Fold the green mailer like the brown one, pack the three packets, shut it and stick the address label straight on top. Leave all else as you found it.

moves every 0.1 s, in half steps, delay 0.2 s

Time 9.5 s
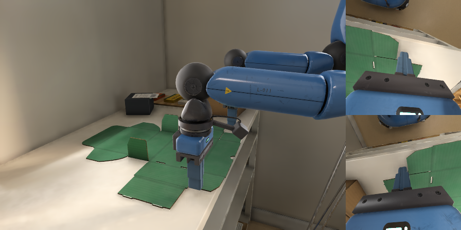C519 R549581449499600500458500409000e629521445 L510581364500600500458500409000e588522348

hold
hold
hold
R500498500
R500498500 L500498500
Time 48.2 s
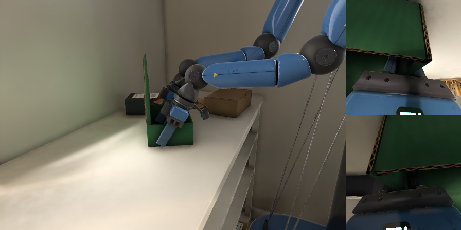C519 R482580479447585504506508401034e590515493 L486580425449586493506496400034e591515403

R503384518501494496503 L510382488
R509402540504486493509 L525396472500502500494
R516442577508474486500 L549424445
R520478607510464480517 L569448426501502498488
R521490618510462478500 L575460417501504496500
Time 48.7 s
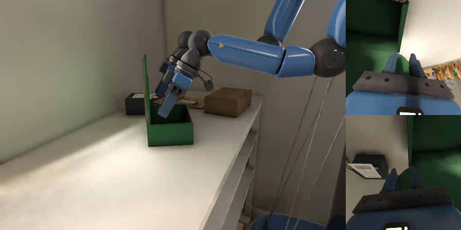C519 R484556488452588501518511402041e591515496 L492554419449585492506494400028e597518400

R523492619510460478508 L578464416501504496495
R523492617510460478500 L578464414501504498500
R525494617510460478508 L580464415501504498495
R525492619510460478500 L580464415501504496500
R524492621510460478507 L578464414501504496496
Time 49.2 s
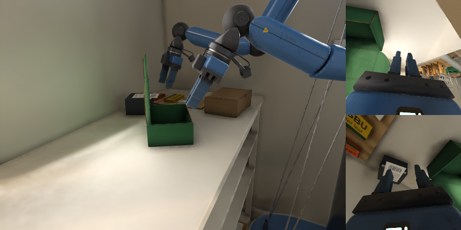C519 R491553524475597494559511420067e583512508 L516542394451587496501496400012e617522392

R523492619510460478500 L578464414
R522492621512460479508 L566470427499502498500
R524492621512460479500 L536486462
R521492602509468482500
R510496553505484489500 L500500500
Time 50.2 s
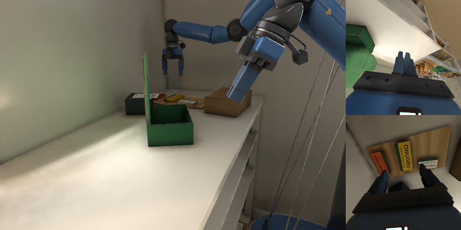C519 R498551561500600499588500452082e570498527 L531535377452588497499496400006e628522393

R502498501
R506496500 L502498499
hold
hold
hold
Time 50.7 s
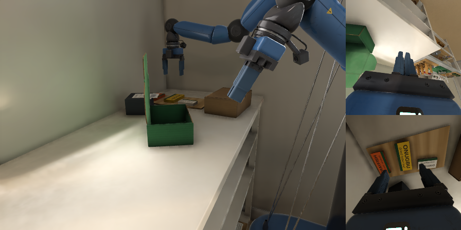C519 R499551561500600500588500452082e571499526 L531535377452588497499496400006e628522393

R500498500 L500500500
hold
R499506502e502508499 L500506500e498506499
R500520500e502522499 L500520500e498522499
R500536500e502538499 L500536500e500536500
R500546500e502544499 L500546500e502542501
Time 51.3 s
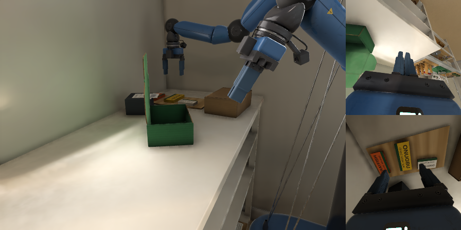C519 R499553561499600500588500452082e571501526 L531537377452588497499496400006e628524393

R500548500e502544499 L500550500e502542501
R500544500e502544499 L500544500e500542500
R500532500e500542500 L500532500e494542498
R500514500e500526500 L500514500e494526498
Le498506499
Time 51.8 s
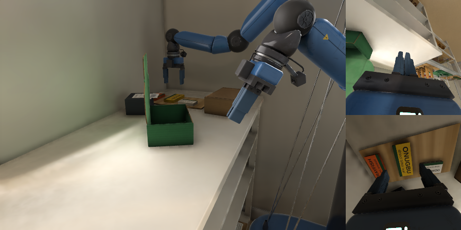C519 R499564561500600500588500452082e571513526 L531549377452588497499496400006e628536393

hold
hold
hold
R502544499
R505584497
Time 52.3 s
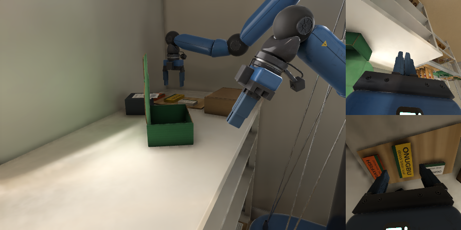C519 R499565561500600500588500452082e570514526 L531550377452588497499496400006e628536393

R505586497
R501566498502502501500
R500536500
hold
hold
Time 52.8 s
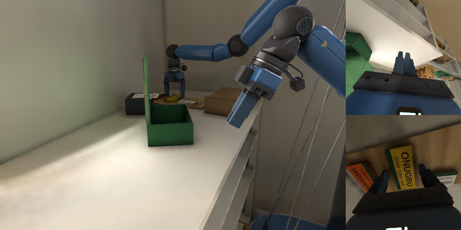C519 R499583561500600500587500451082e571514526 L531550377452588497499496400006e628536393

R502498499500500500497
hold
R500500500
hold
R500500500
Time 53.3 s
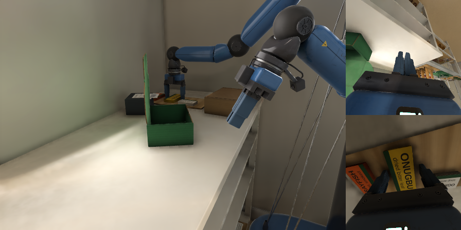C519 R499583561500600500587500451082e571515526 L531550377452588497499496400006e628536393

hold
R500500500500500500497
hold
R500498500500500500497
hold
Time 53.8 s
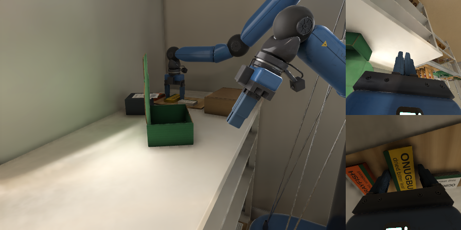C519 R499583561500600500587500451076e571514526 L531550377452588497499496400006e628536393

R500500500500500500497
hold
R500500500500500500497
hold
R500498500500500500497
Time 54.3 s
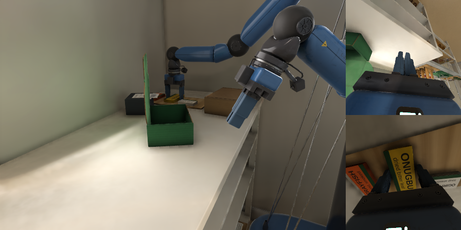C519 R499583561500600500587500451067e571514526 L531550377452588497499496400006e628536393

hold
R500500500500500500497
hold
R502498501500500500497
hold
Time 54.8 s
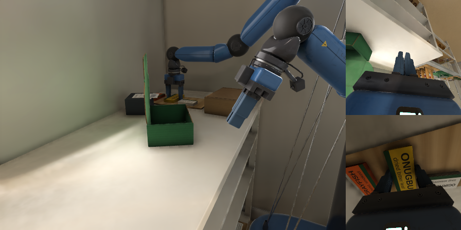C519 R499583561500600500587500451061e571514526 L531550377452588497499496400006e628536393

R500500500500500500497
hold
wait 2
R501450490500498500500
R499406475500496500500
R499418437500492500500
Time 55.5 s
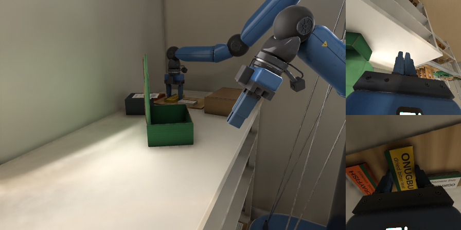C519 R500582560500600500587500451057e572515525 L531550377452588497499496400006e628536393

R502452399500486500500
R500470382500484500500
R497478379498482499500
R497480379498482499500
R499482379498482499500
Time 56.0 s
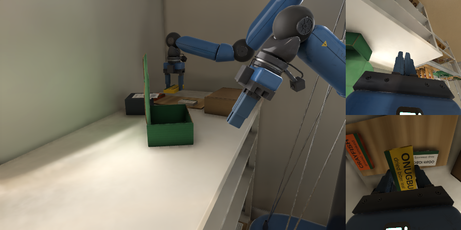C519 R499565538499600501592501461057e575521513 L531550377452588497499496400006e628536393

R497482379498482499500
R495486378500482500500
R493488377500482500500
R492490379498482499500
R490492381498482499500
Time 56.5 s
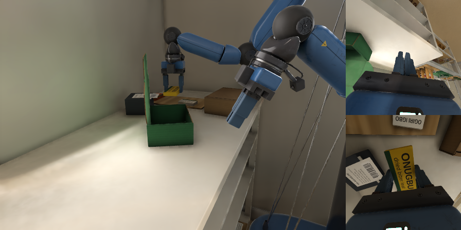C519 R498561504499600500597501478057e576522500 L531550377452588497499496400006e628536393

R491496379500482500500
R490498381500480500500
R488500380498480499500
R486508386498482499500
R491524400500484500500
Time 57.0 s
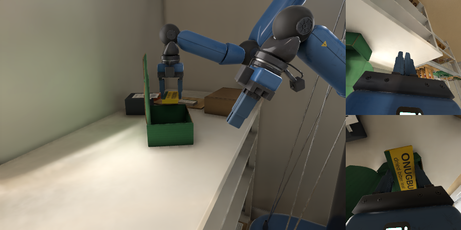C519 R495560471500600500600500496057e571518486 L531550377452588497499496400006e628536393

R495552436499490502500
R497574474498496501500
R499580498
R499574504
R499556504
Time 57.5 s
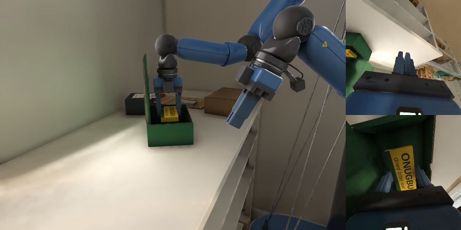C519 R494573452500600500600500506057e569515479 L531550377452588497499496400006e628536393

R500538500
R500518500
hold
hold
hold
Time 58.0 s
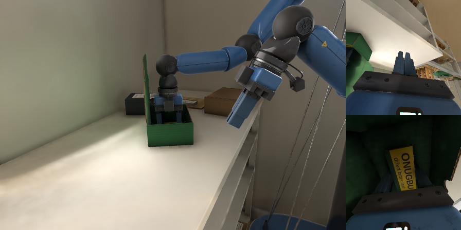C519 R493584452500600500600500506057e568514479 L531550377452588497499496400006e628536393

R500500500
R500500500500500500513
hold
hold
hold
hold
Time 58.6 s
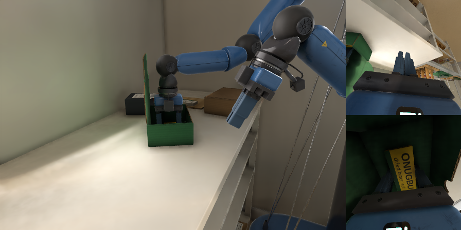C519 R493584452500600500600500506057e568514479 L531550377452588497499496400006e628536393

hold
R500492500
R500450500
R501404504
R500394523501502502500
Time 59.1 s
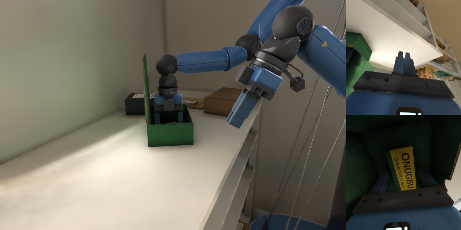C519 R493580452500600499600501506070e569515480 L531550377452588497499496400006e628536393

R499412549502506507500
R495448584504510514500
R490480609505512518500
R489494621505514520500
R491496622505514520500
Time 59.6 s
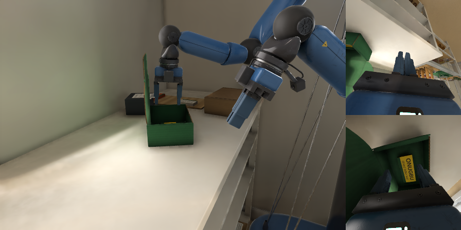C519 R492561472488599503599513498070e574520487 L531550377452588497499496400006e628536393

R491496622505514520500
R489496620505514520497
R485498618507514521500
R481502619507514521500
R477504618504514522500
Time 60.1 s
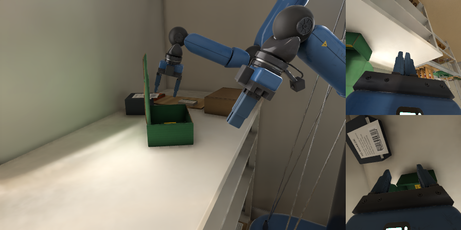C519 R488560503471595509595530487070e582526499 L531550377452588497499496400006e628536393

R473506617504514522500
R469508616506514523497
R466510613507514521500
R462512612507514521497
R460512613506514523500
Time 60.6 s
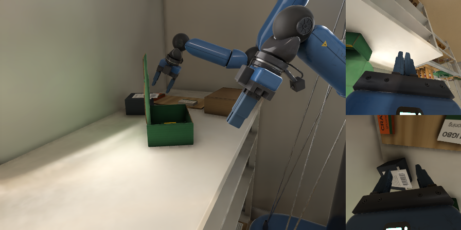C519 R481562535454587518584549477064e584527508 L531550377452588497499496400006e628536393

R460514613504514522497
R460514613504514522500
R460514613504514522497
R462512604505514520500
R476506562503508513497
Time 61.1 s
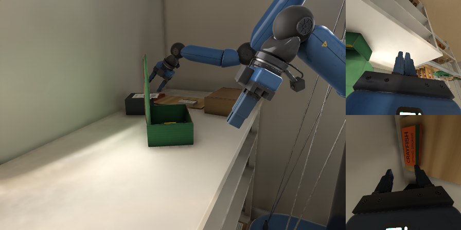C519 R468567570440574529567567468055e578521519 L531550377452588497499496400006e628536393

R493500519
R500498500502500501497
R501498496
R499500496500500500497
hold
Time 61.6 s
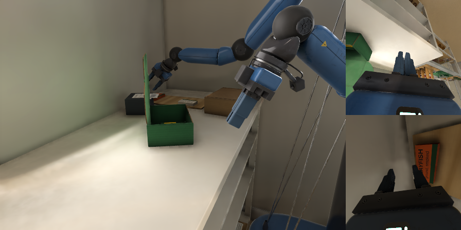C519 R467567575438572531564570468049e575519523 L531550377452588497499496400006e628536393

R500500500500500500497
hold
R500500500500500500497
hold
R500498500500500500497
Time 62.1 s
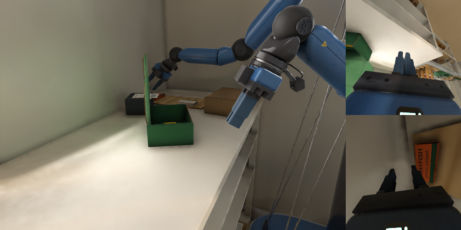C519 R466567575438572531564570468040e575519523 L531550377452588497499496400006e628536393

hold
R500500500500500500497
hold
R500498500500500500497
hold
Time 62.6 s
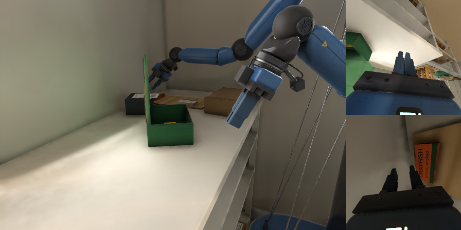C519 R466567575438572531564570468034e575519523 L531550377452588497499496400006e628536393

R500498500500500500497
hold
R500500500500500500497
hold
R502500501500500500497
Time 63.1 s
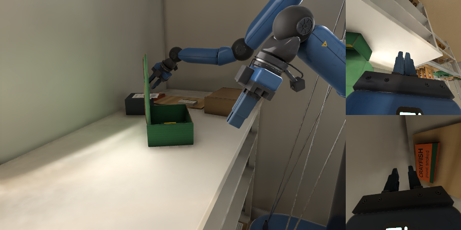C519 R466567575438572531564570468025e575519523 L531550377452588497499496400006e628536393

hold
R501500498500500500497
hold
R500500500500500500497
hold
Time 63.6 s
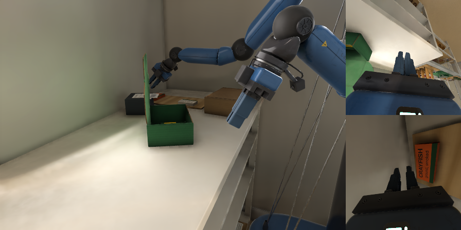C519 R466567575438572531564570468019e575519523 L531550377452588497499496400006e628536393

R500498500500500500497
hold
R500498500500500500497
hold
R502500501500500500497
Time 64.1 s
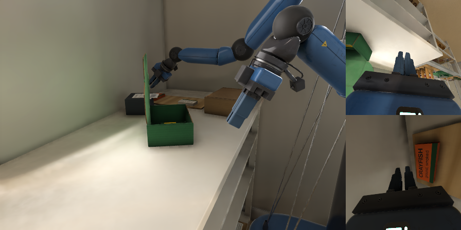C519 R466567575438572531564570468010e575519523 L531550377452588497499496400006e628536393

hold
R496510501500500500495
R483536508500502500500
R478556511
R486556506
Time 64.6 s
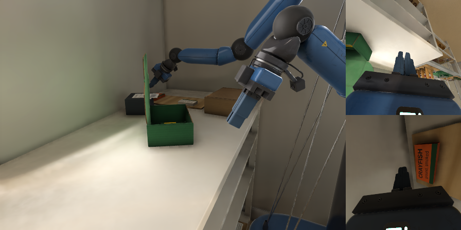C519 R465571576438572532564570468000e573517524 L531550377452588497499496400006e628536393

R500544500
R519520491
R539504480
R556498470
R568498465
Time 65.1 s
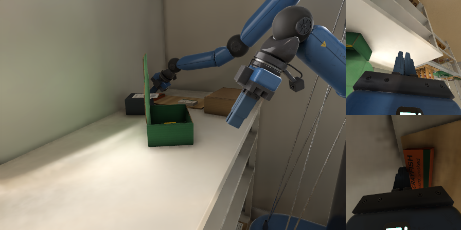C519 R467580574438572532564570467000e574518523 L531550377452588497499496400006e628536393

R570498464
R566502465
R554502472
R539492480497500497516
R520466489495500488500
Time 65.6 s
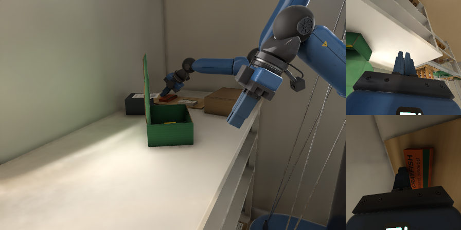C519 R486580565438572532564569467000e594530514 L531550377452588497499496400006e628536393

R510450494489500478537
R512460493479500463500 L500500500
R520474489474500451540
R525480486472500446540
R529480485472500446540
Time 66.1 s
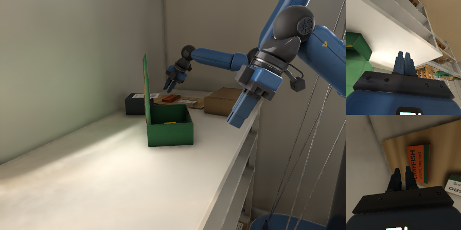C519 R490571563459589521579546459031e586526517 L531550377452588497499496400006e628536393

R531476486472500446534
R527478487476500454500
R515486492487500473500
R505494497
hold
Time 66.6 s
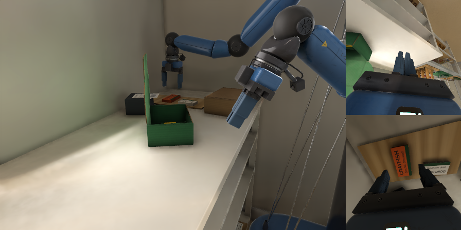C519 R497566559500600500589500454079e569513525 L531550377452588497499496400006e628536393

hold
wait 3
R499500502
hold
hold
R493540502
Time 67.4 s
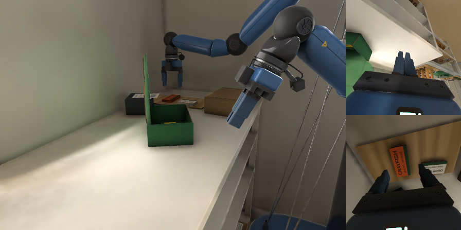C519 R497566559500600500589500454079e569513526 L531550377452588497499496400006e628536393

R488580505
R493582502
R496562501
R500536500
hold
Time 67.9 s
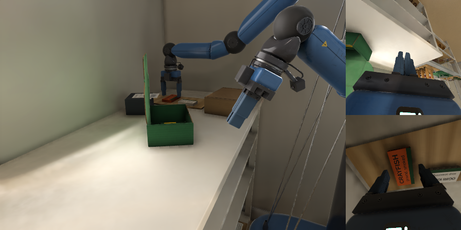C519 R495583560500600500589500454079e567511527 L531550377452588497499496400006e628536393

hold
R500498500500500500497
hold
hold
R500500500500500500497
